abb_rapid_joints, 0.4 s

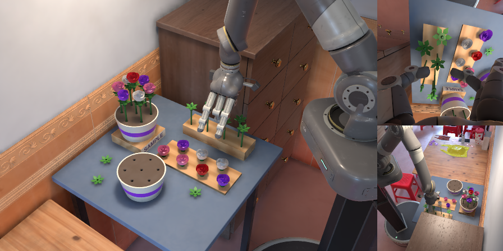R joints 42 37 -19 125 28 28 -150, 290 -354 938, 3 4 -100, 59 80 5, 44, tips 0 -34 157, 30 123 158, 0 33 160, -30 125 157. Torso joints 891. Base. Camera 574 713 1827, -11 -75 -65, -99 15 0
MoveAbsJ [42.0,36.6,-18.6,125.1,27.8,28.3,-150.4], vmax, fine, tool0;
g_MoveTo 44.2;
Set_thumb [0.0,-34.4,157.4];
Set_index [30.3,123.4,158.3];
Set_middle [0.0,33.0,159.9];
Set_ring [-30.3,124.7,156.7];
Set_torso [890.8];
Set_base [0.0,0.0,0.0];

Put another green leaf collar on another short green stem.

MoveAbsJ [35.9,34.0,-14.7,128.2,22.4,26.4,-152.5], vmax, fine, tool0;
g_MoveTo 44.7;
Set_thumb [0.0,-34.9,157.5];
Set_index [30.3,124.5,157.5];
Set_middle [0.0,32.7,159.8];
Set_ring [-30.3,123.8,157.3];
